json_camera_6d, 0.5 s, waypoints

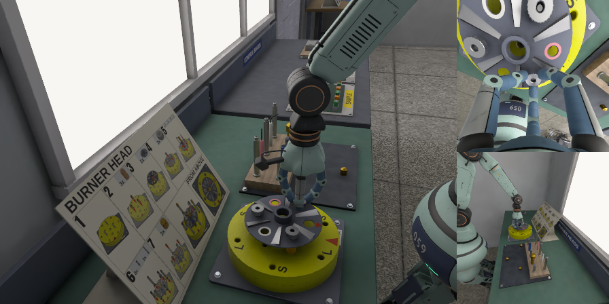R 156 104 758, 5 86 51, 24 -51 83, 20, tips 0 -18 146, 17 8 146, -15 10 146. Base. Camera 1448, -5 -86 -51
{"arm": {"position": [0.156, 0.104, 0.758], "rotation": [-0.968, -0.082, 0.237, 0.245, -0.509, 0.825], "gripper": 0.020, "thumb": [0.000, -0.018, 0.146], "index": [0.017, 0.008, 0.146], "middle": [-0.015, 0.010, 0.146]}, "base": [0.000, 0.000, 0.000]}

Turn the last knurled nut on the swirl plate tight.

{"arm": {"position": [0.155, 0.103, 0.759], "rotation": [-0.938, -0.141, 0.318, 0.344, -0.501, 0.794], "gripper": 0.020, "thumb": [0.000, -0.020, 0.146], "index": [0.019, 0.008, 0.146], "middle": [-0.017, 0.011, 0.146]}, "base": [0.000, 0.000, 0.000]}
